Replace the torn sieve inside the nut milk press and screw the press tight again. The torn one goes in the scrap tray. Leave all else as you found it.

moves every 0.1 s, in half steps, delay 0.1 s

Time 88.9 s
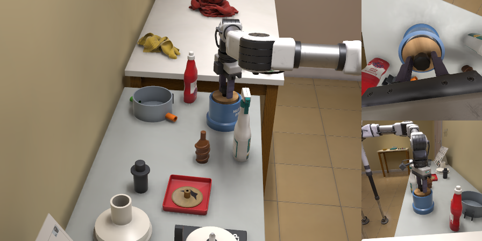C533 R541718633500600500549500413042e550638546

R500500500501388503500e499504497
R500500500500388500500
R500500500500388500500
R498500499500388500500
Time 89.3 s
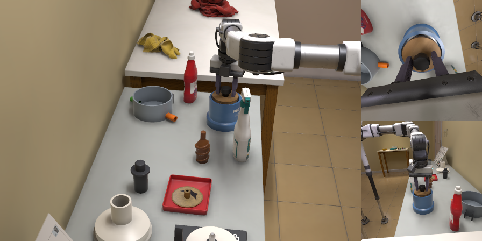C533 R541718633500600500598500478042e550639545

R500500500499388502500
R500500500499388502500
R500500500499390502500
R500500500502388501500
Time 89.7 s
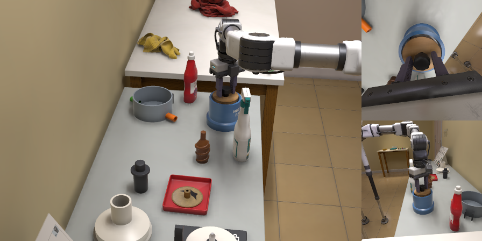C533 R540718633500600499582500557042e550638546

R500500500502388501500
R500500500500388500500
R500500500499388502500
R500500500499388502500e499504502
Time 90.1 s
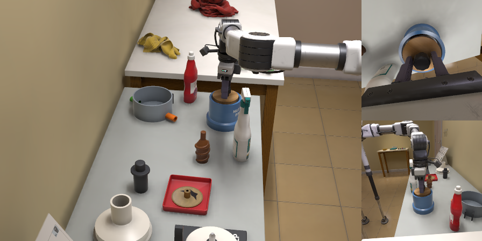C533 R540718633500600500513500599042e550638545

R500500500500388500500
R500500500500388500500
R500500500500388500500
R500498500499388502500
